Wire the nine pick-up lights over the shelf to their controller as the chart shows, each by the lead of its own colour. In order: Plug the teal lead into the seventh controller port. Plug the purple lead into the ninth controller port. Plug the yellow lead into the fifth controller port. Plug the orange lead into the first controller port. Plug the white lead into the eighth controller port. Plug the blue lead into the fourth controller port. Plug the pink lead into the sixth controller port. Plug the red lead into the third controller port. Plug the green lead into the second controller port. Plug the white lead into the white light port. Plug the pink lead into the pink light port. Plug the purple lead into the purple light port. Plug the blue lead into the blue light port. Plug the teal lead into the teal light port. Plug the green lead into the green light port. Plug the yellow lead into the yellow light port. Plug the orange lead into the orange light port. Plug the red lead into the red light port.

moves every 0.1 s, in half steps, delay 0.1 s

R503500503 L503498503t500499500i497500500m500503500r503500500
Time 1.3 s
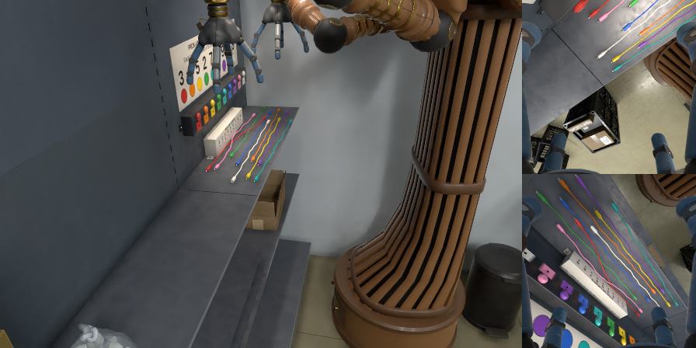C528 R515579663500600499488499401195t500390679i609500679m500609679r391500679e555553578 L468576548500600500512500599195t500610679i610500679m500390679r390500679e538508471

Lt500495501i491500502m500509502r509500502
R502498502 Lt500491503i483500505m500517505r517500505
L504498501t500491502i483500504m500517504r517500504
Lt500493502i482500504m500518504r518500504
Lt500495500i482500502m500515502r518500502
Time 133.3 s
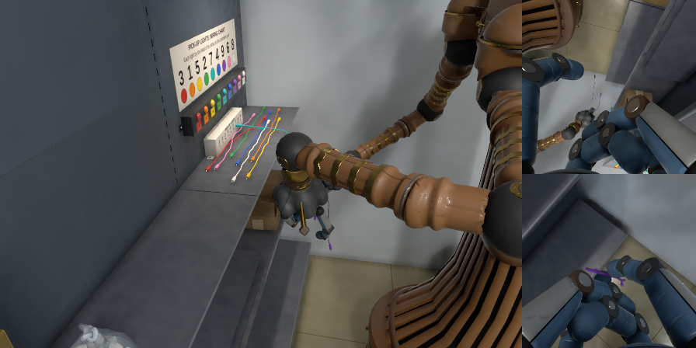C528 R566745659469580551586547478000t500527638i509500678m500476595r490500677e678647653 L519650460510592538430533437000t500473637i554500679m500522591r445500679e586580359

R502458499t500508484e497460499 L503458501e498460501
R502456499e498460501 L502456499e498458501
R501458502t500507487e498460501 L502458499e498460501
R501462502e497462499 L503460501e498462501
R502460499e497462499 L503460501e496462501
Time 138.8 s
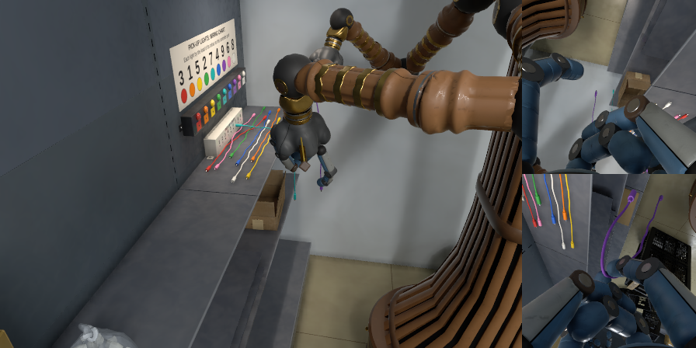C528 R542606590462586465570502429000t500527638i510500678m500476595r490500677e644606654 L519612460510592538430533437000t500473637i554500679m500523591r445500679e586540359

R477440425482504502500t500508485
R477442425484504502500t500508484
R477442425482504502500
R477442425482504502500t500507487
R477442425482504504500
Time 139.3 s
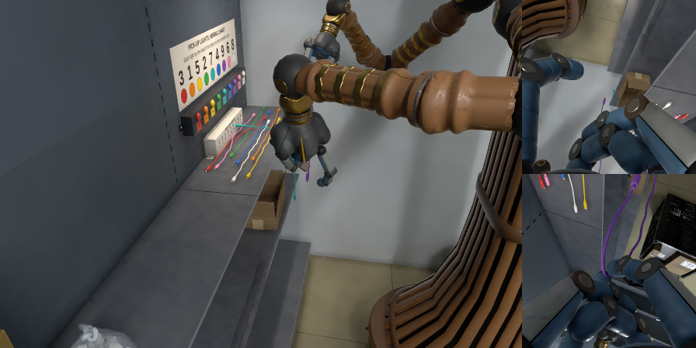C528 R534589568460579453567491427000t500527637i510500678m500477595r490500677e625601651 L519612459510592538430533437000t500472637i554500679m500523591r445500679e586540359

R474444424482504504500
R473446427482504504500t500508486
R469446428482504502500t500508485e440476475
R464448432482504502500t500508484
R459452434482504504500
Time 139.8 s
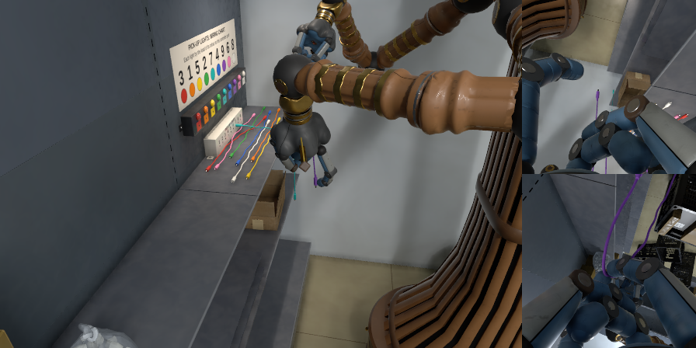C528 R525574547456570444565481426000t500527638i510500678m500476595r490500677e606595644 L519612459510592538430533437000t500472637i554500679m500523591r445500679e587540359

R454456438482504504500t500507487
R448460445484504504500
R442466451484504504500
R435470456482504504500t500508486
R431476463484504504500t500508485
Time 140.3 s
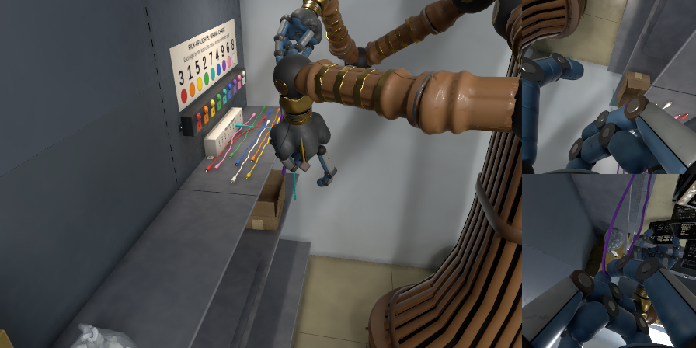C528 R510562529453561435563471428000t500527638i510500678m500476595r490500677e591589635 L519612459510592538430533437000t500472637i554500679m500523591r445500679e587540359

R432480472486504503500t500508484
R436484477486504503500
R440490482486504503500t500507487
R444494486489504504500
R449496493492504503500
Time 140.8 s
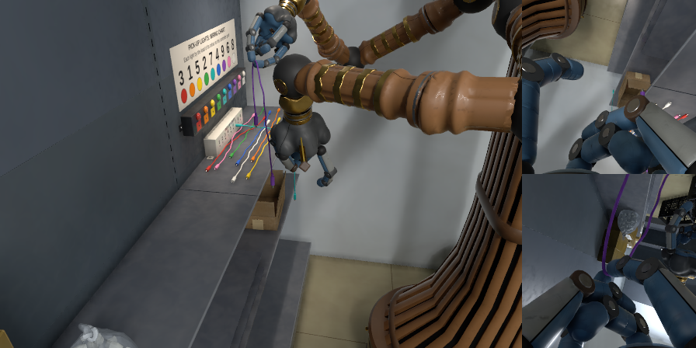C528 R489556519451550429561462431000t500527638i510500678m500476595r490500677e582586625 L519612459510592538430533437000t500472637i554500679m500523591r445500679e587540359

R456498497494504502500t500508486
R464500500494502502500t500508485e491492493
R473500501494502502500t500508484
R480500503
R488500502t500507487
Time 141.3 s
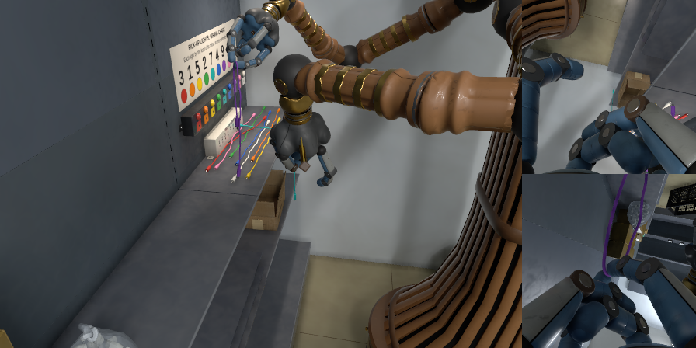C528 R479555518450547427561459432000t500527637i510500678m500476595r490500677e580584623 L519612459510592538430533437000t500472637i554500679m500523591r445500679e587540359

R497498503
hold
Rt500508486
R503498503498500501500t500508484
hold
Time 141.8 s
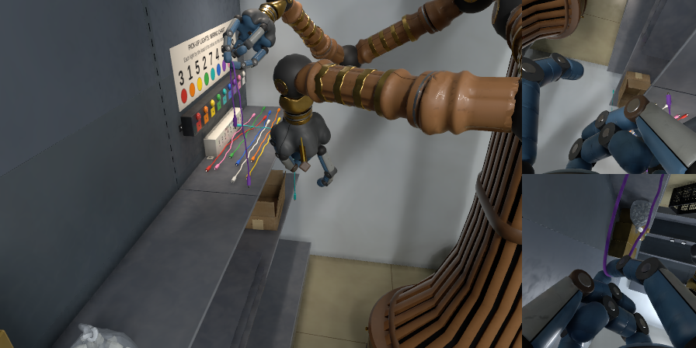C528 R477556518449546427560459432000t500527638i510500678m500476594r490500677e579584623 L519612459510592538430533437000t500472637i554500679m500523591r445500679e587540359

hold
Rt500507487
hold
R507498502
R508496504t500508486
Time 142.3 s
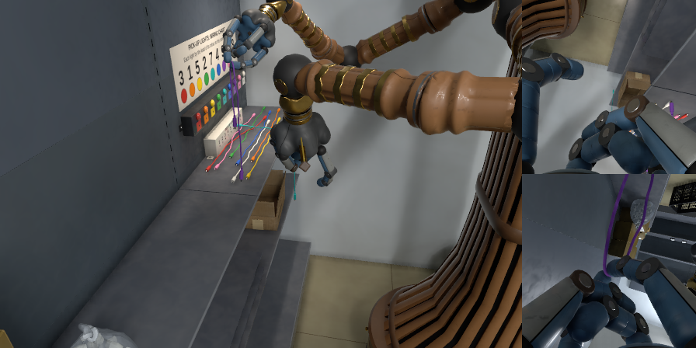C528 R477556518449546427561459432000t500527638i510500678m500476595r490500677e580584623 L519612459510592538430533437000t500472637i554500679m500523591r445500679e587540359

Rt500508484
hold
hold
Rt500507487
hold
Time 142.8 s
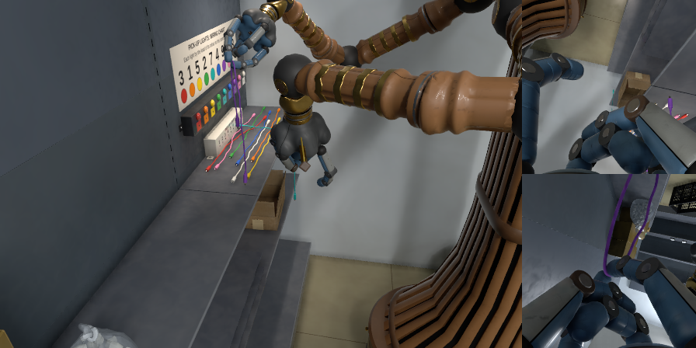C528 R477555518449546427561459432000t500527637i510500678m500476595r490500677e580584623 L519612459510592538430533437000t500472637i554500679m500523591r445500679e587540359

hold
Rt500508486
Rt500508484
hold
hold
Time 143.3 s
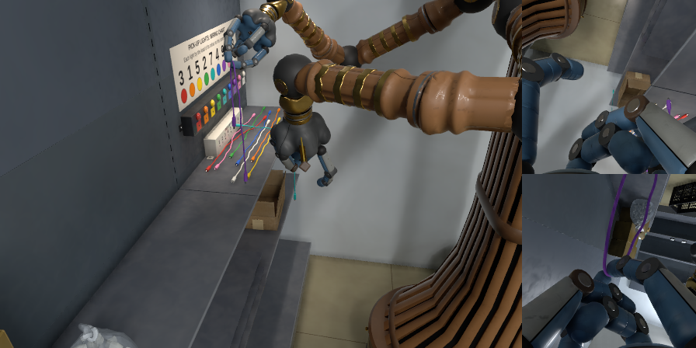C528 R477555518449546427561459432000t500527638i510500678m500476595r490500677e580584623 L519612459510592538430533437000t500472637i554500679m500523591r445500679e587540359

Rt500507487
hold
hold
Rt500508486
Rt500508484
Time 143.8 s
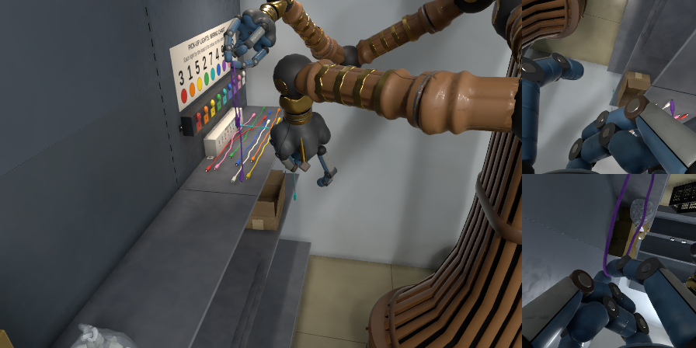C528 R477555518449546427561459432000t500527638i510500678m500476595r490500677e580584623 L519612459510592538430533437000t500472637i554500679m500523591r445500679e587540359

hold
hold
R503504503501504497500t500507487
R503512508503508497500
R502518510504510494500
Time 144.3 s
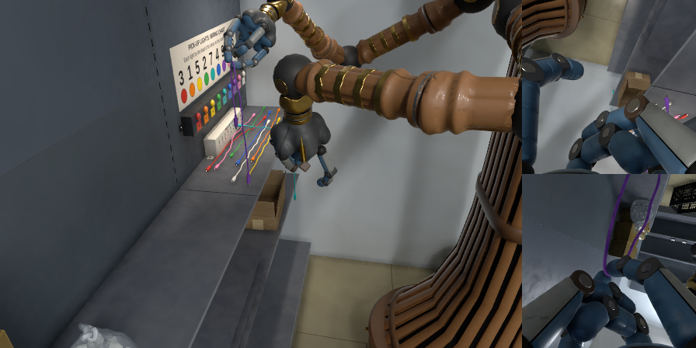C528 R477556518449546428559458431000t500527637i510500678m500476595r490500677e580584623 L519612459510592538430533437000t500472637i554500679m500523591r445500679e587540359

R500520513504512492500t500508486
R502524516505514492500t500508484
R502528523507516491500
R505532530507516489500
R507536538507518489500t500507487
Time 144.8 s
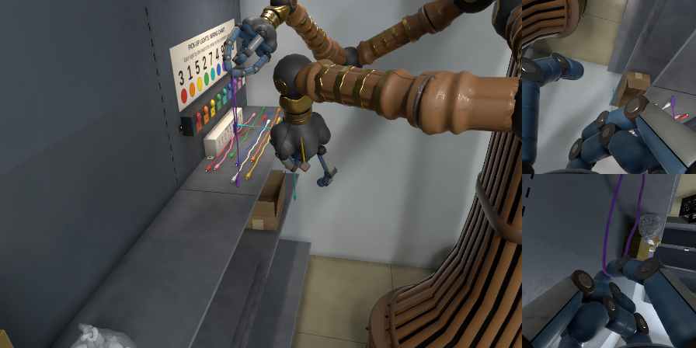C528 R476563523444553437547458423000t500527637i510500678m500476595r490500677e581586623 L519612459510592538430534437000t500472637i554500679m500523591r445500679e587540359

R509536543509518488500
R512536549509516488500
R515534554507514491500t500508486
R516530556507514491500t500508484
R516528556507512491500
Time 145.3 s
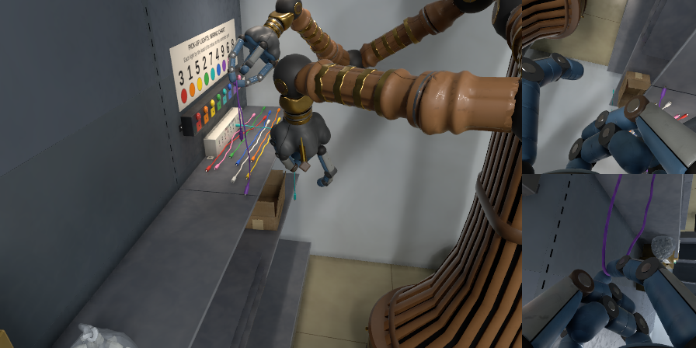C528 R478574535441563449530459414000t500527638i510500678m500476594r490500677e586590626 L519612459510592538430534437000t500472637i554500679m500523591r445500679e587540359

R518528555507510491500e516502522
R518528555507512491500t500507487e517502524
R516528556507512491500
R516530556507510491500
R516530556507510491500t500508486
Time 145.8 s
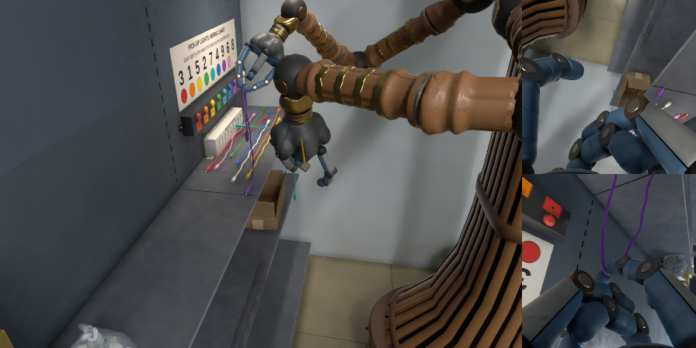C528 R483583551441570461516463409000t500527638i510500678m500476595r490500677e592592632 L519612459510592538430534437000t500472637i554500679m500523591r445500679e587540359

R517534553507512491500t500508484
R517536551509512490500
R516538550509512490500
R515540548510512488500t500507487
R514542544510512488500
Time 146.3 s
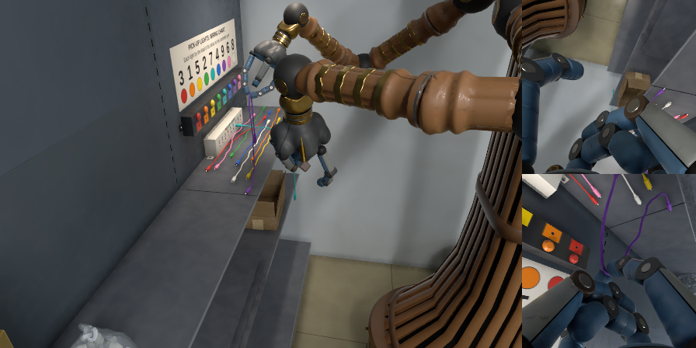C528 R487593566444578472503468405000t500527637i510500678m500476595r490500677e598596636 L519612459510592538430533437000t500472637i554500679m500523591r445500679e587540359

R512544545510512488500
R513546542510512488500t500508486
R514548539510510488500t500508484
R514550538510508488500
R513552536509508488500e507500506
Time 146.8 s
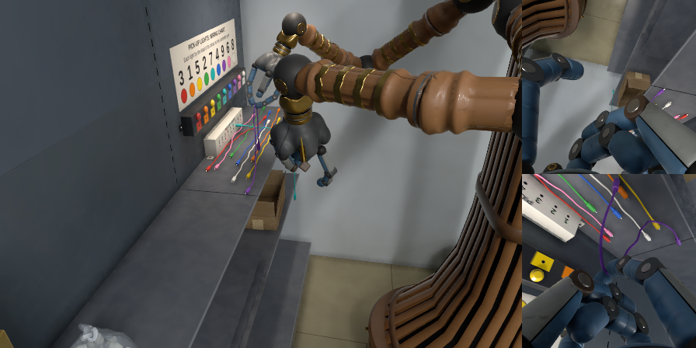C528 R490608579452587486489479403000t500527637i510500678m500476595r490500677e602598637 L519612459510592538430533437000t500472637i554500679m500523591r445500679e587540359

R514554533507506489500t500507487
R514554531507506489500
R513556529506504487500
R514556527506502487500t500508486
R515558524505502490500t500508484
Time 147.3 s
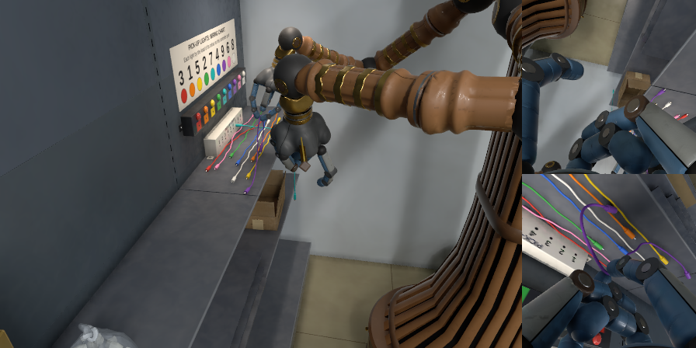C528 R493623587461592494482485403000t500527638i510500678m500476595r490500677e605600638 L519612459510592538430533437000t500472637i554500679m500523591r445500679e587540359

R513558523503504490500
R513558523503502490500
R512558521502500493500t500507487
R511554517502502493500
R512546515
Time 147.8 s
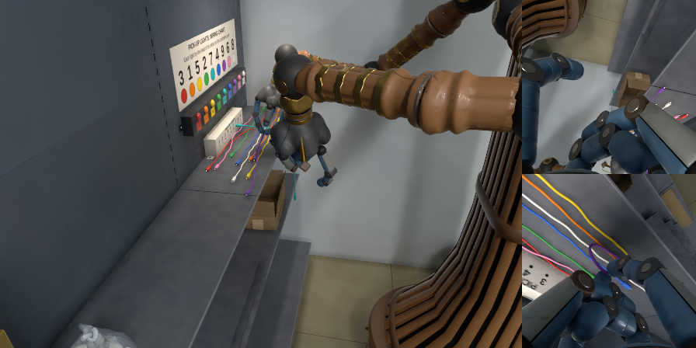C528 R496640593469595497479490403000t500527637i510500678m500476595r490500677e609604636 L519612459510592538430533437000t500472637i554500679m500523591r445500679e587540359

R511540513501500496500t500508486
R509536512501500496500t500508484e503502501
R507528508
R507520506499500498500
R506510504t500507487
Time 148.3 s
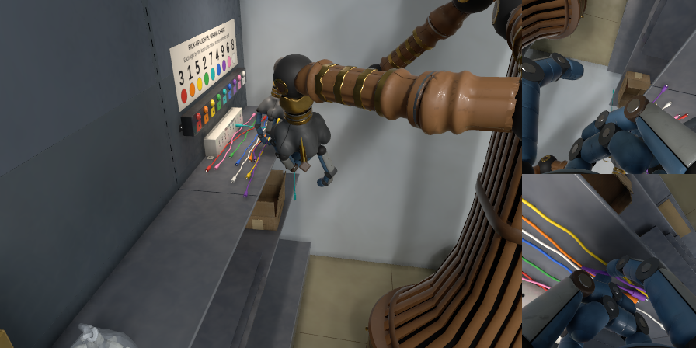C528 R499652596474596497478491403000t500527637i510500678m500476595r490500677e612607636 L519612459510592538430533437000t500472637i554500679m500523591r445500679e587540359

hold
R503498501
Rt500508486
Rt500508484
hold
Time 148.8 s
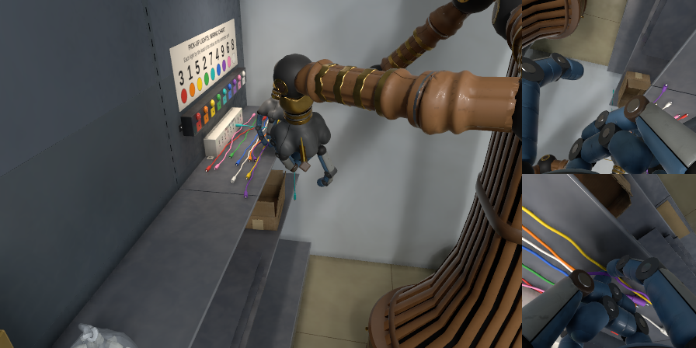C528 R499652596474597497478491403000t500527638i510500678m500476594r490500677e613607636 L519612459510592538430533437000t500472637i554500679m500523591r445500679e587540359

hold
R501500502t500507487
hold
hold
R503498501t500508486
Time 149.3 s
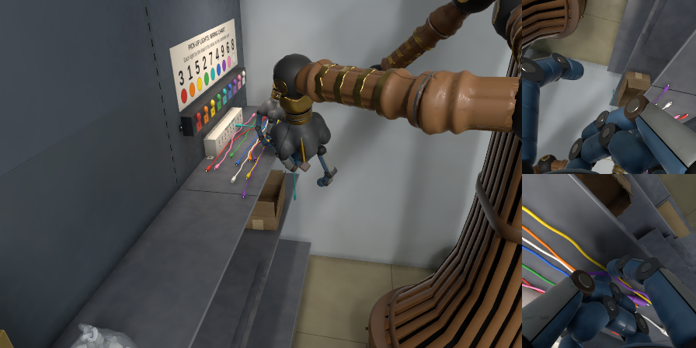C528 R499653597474597497478491403000t500527638i510500678m500476595r490500677e612607636 L519612459510592538430533437000t500472637i554500679m500523591r445500679e587540359

Rt500508484
hold
hold
Rt500507487
Ri506500501r494500501
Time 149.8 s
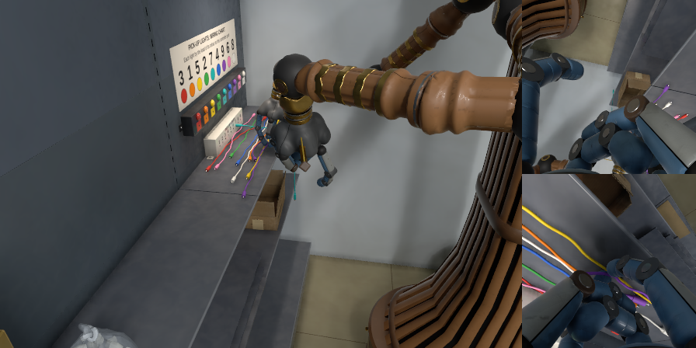C528 R498652596474597497478491403000t500527637i510500678m500476595r490500677e612607636 L519612459510592538430533437000t500472637i554500679m500523591r445500679e587540359

Ri508500502r493500502
Rt500507486i507500501
Rt500508484
hold
hold
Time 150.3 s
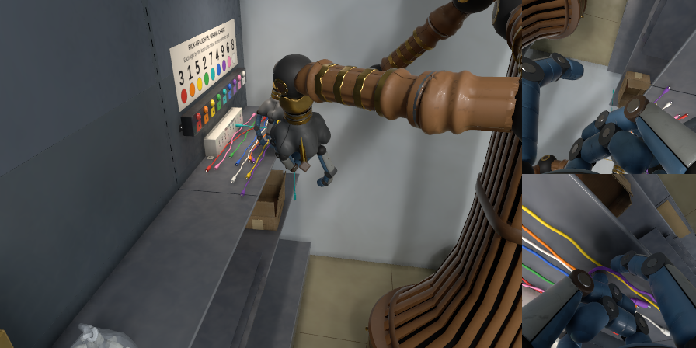C528 R498652596474597497478491403000t500527637i517500679m500476594r484500679e612607636 L519612459510592538430533437000t500472637i554500679m500523591r445500679e587540359

Rt500507487
hold
hold
hold
R503482501t500501498m500501502 Lt500499497m500499502
R503462501502500499500
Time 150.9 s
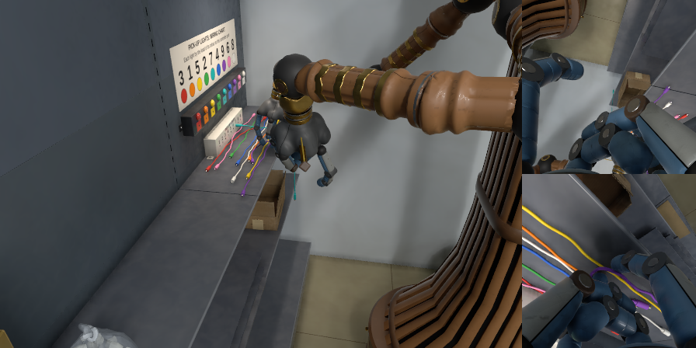C528 R499652596474597497478491403000t500527638i517500679m500476595r484500679e612607636 L519612459510592538430533437000t500472637i554500679m500523590r445500679e587540359

R505442502504496501500t500501498 Lt500499497m500500502
R506430504509490501500t500501498m500500502 L501498504t500499498
R508440510515484501500 L489504517500494500500
R510458511521478499500m500500502 L474514533500486500500m500500502
R510474511523476500500m500500502 L462522548498478501500
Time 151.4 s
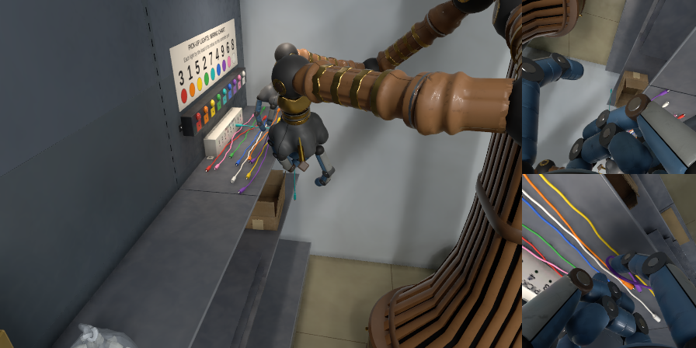C528 R500637598473596504488501401000t500525639i517500679m500477593r484500679e608601639 L517613462509592538433534434000t500474638i554500679m500522589r445500679e585541360

R512484510525476499500m500500502 L453526558498472501500m500500502e445510531
R515486512525476499500m500500502 L449528564498470501500
R513486512524476502500 L446528567499468503500t500499498
R514486510523476500500m500500502e489468521 L444528569499468503500
R512486510525476499500 L444530569499468503500t500499497
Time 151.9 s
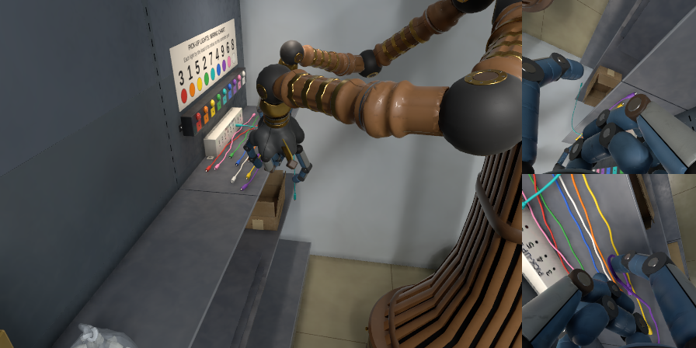C528 R502633601471593520511524404000t500525639i517500679m500477593r484500679e606594645 L502621478499593538453533418000t500474638i555500679m500522590r445500679e570545369

R512486509525474499500 L444530569497466503500e437518555
R514488510523474500500 L444532567497468503500e435516562
R515486512524476502500 L446534569499470503500m500500502e440522564
R513486512524476502500 L450540567499472503500t500499498e446530567
R512486510523476500500m500500502 L458550565499478503500e451534569
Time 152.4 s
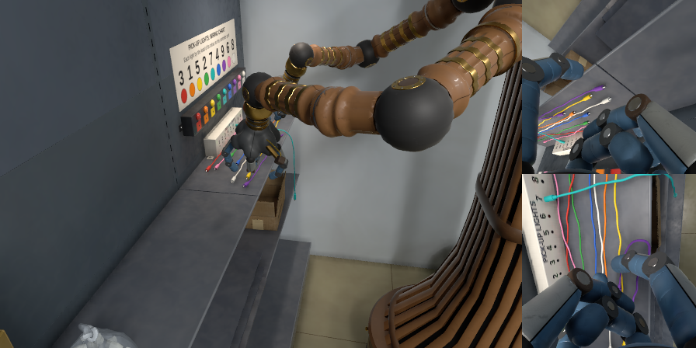C528 R505629604464587535533547418000t500525639i517500679m500477592r484500679e604585651 L486631497488593534479531407000t500474637i555500679m500522589r445500679e554550385

R512486510523476500500m500500502 L464558560499486503500e458536566
R514488510525476499500m500500502 L474558550499492503500t500499497
R514488510525474499500 L483554540
R514486510524474502500m500500502 L490544531
R514486510524476502500 L495530521t500499498
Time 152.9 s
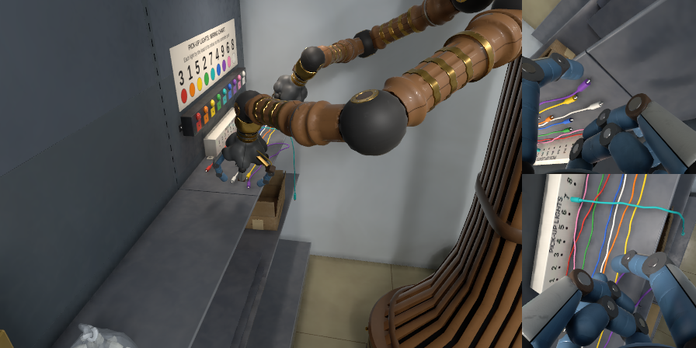C528 R508625607454577544551564442000t500525639i517500679m500477593r484500679e604577657 L477646511485594532488530406000t500475637i555500679m500522589r445500679e544559401

R514488508522478501500 L500514511
R511490507519482499500
R508492505515486499500 Lt500499497
R506494504511490500500
R506496504504494501500m500500502
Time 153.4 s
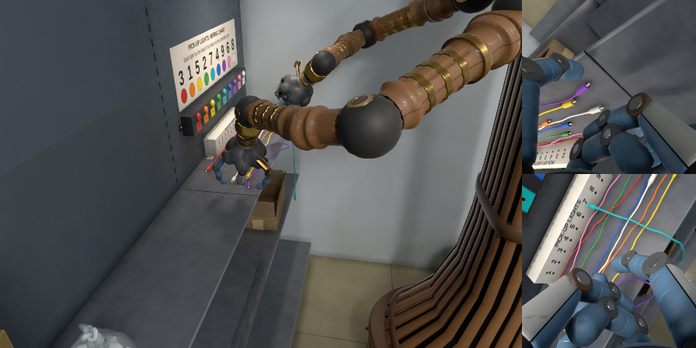C528 R510622609445568549559573465000t500525639i517500679m500477592r484500679e604567662 L477650513484593532487530406000t500475637i555500679m500522589r445500679e543562404

Rm500500502 Lt500499498
R503498501m500500502
hold
Rm500500502 Lt500499497
hold
R501498497
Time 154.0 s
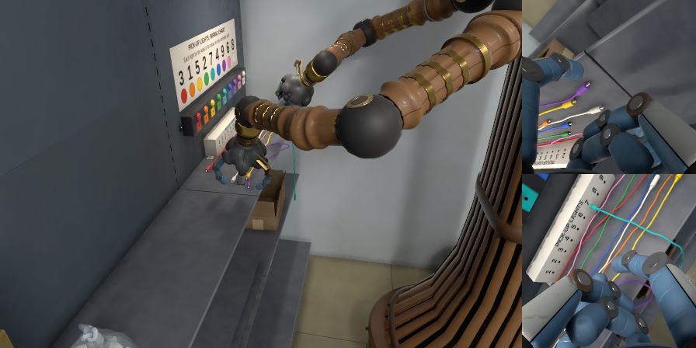C528 R510622609445568548560573466000t500525639i517500679m500477593r484500679e605567663 L477650514484593532487530406000t500475637i555500679m500522589r445500679e543562404

Lt500499498
hold
hold
Rm500500502 Lt500499497
Rm500500502
Rm500500502 L505498509
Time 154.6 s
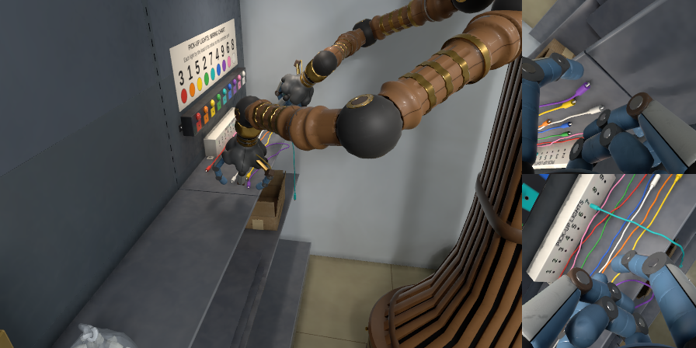C528 R510622609445568548560573466000t500525639i517500679m500477592r484500679e605567663 L477650513484593532487530406000t500475637i555500679m500522589r445500679e543562404

L509500524500496500500t500499498
Rm500500502 L514500539500494500500e483502530
L517500547500494500500
L516500543500496500500t500499497
L513500536500496500500t500499498
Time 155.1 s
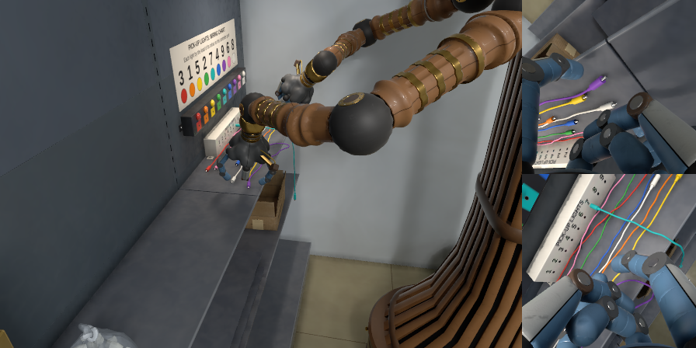C528 R510622609445568548560573466000t500525639i517500679m500477593r484500679e604567663 L480650522483593531491530405000t500475637i555500679m500522589r445500679e541563409

L508498521t500499497
Lt500499498
Rm500500502
Rm500500502
Rm500500502 Lt500499497
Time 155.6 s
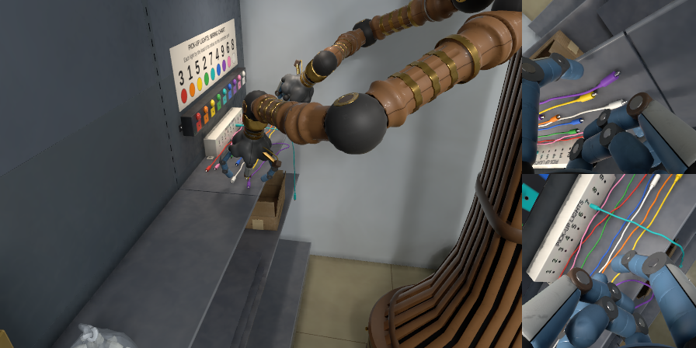C528 R510622609445568548560573466000t500525639i517500679m500477592r484500679e605567663 L481650526483593531493530405000t500475637i555500679m500522589r445500679e540564412

L503498501t500499498
Rm500500502 Lt500499497i499500500r501500500
Lt500499498
hold
Li498500500r502500500
hold
Li498500500r502500500
